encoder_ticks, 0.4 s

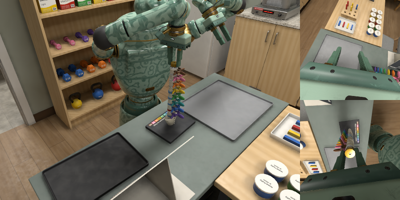R joints 136 14 -82 79 -118 139 78, 507 -40 1098, 1 0 -100, -87 -49 -1, 29. L joints 158 49 -93 127 -135 133 46, 467 242 1134, 63 28 -73, 41 -91 0, 53. Torso joints 173. Base. Camera 1227 -463 1503, -75 32 -58, 40 91 -1
3590,2203,1115,2942,704,3633,2938,29,3845,2607,987,3488,514,3563,2566,53,173,0,0,2048

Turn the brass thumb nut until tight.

3559,2204,1159,2949,639,3681,3175,18,3842,2607,986,3489,513,3562,2568,53,174,0,0,2048
